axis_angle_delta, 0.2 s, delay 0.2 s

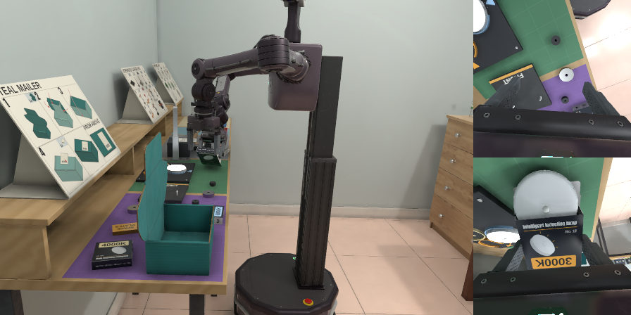R 393 80 75, 18 70 -69, -97 26 1, 88. L 402 321 162, 0 -1 -100, -87 50 0, 102. Base. Camera 311 1614 504, -2 -96 -28, -100 1 3

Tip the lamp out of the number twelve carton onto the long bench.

right position: 0.8 3.2 -0.8; rotation: -0.98 0.22 0.00 9.7; gripper: 8.4
left position: 0.0 0.0 0.0
base: 0.0 0.0 0.0
